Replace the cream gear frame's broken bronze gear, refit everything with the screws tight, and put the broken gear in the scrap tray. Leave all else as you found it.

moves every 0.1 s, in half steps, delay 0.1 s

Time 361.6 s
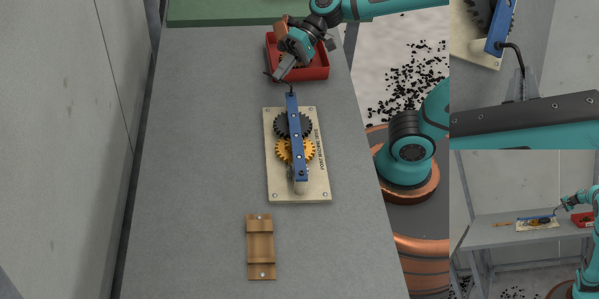C547 R528715516441551438466414461005

R501488498500486500500
R503488499
R503486499
R503482499
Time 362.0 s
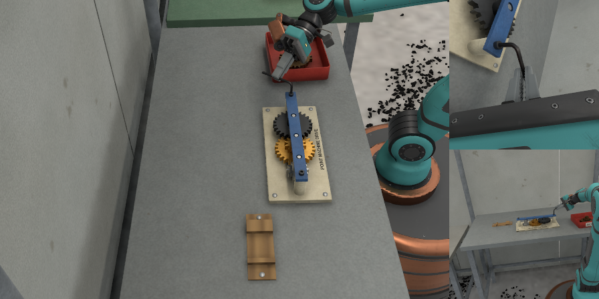C547 R528714515446552433468414459005

R501476498
R500470494502498501500
R499470485507496504500
R497476459520490515500
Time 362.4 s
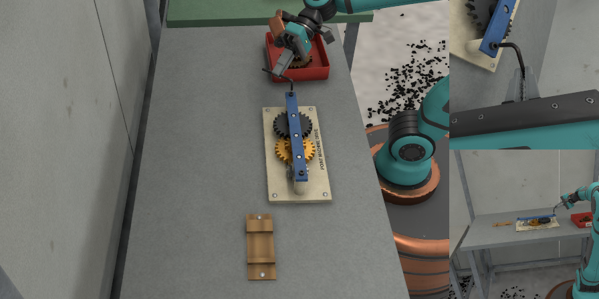C547 R528711515446552433469414458005

R495486431534484526500
R492494407544478531500
R492502396550474535500
R489504391554470534500
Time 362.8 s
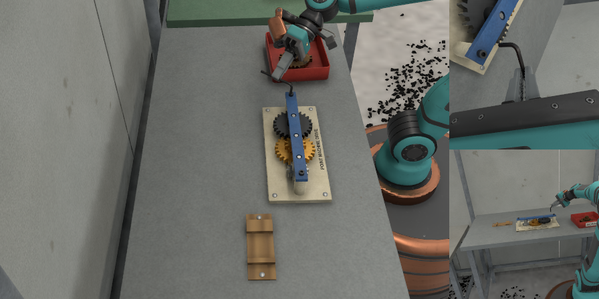C547 R526708504445557439484421440005

R490506387556466535500
R489506385558464534500
R489508379560462534500
R488508374563460533500
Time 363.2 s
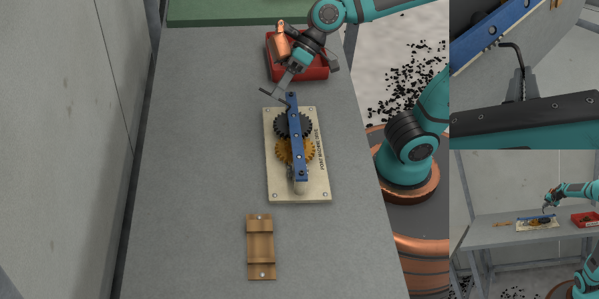C547 R524710488444564447507440420005

R488508368565454532500
R489508360568450531500
R487508353573446528500
R486508350574444526500
